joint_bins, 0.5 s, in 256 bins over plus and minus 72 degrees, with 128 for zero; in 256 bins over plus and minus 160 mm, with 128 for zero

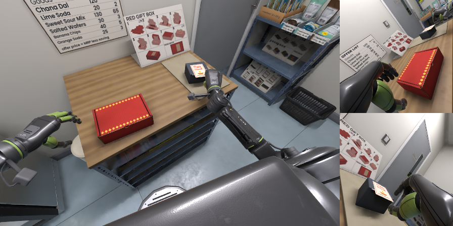R joints 4 35 -10 108 -33 -45 67, 558 -389 962, 68 -29 -67, 61 -28 74, 15, tips 15 26 125, 15 68 125, 6 43 75, -10 40 67, -22 39 60. L joints 5 81 -20 135 48 -27 28, 412 216 1015, 34 -24 -91, -74 52 -42, 59, tips 15 -10 124, 21 -84 125, 4 -84 125, -12 -84 121, -28 -86 109. Torso joints 472. Base. Head -20 54. Camera 91 -24 1431, 55 -20 -81, -34 -94 0

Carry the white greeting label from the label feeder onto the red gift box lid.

136 124 126 111 122 138 132 40 128 128 128 128 128 128 128 128 128 128 128 128 128 128 128 128 128 128 128 128 128 128 156 128 128 128 128 128 128 128 128 128 128 128 128 128 128 128 127 128 128 128 128 128
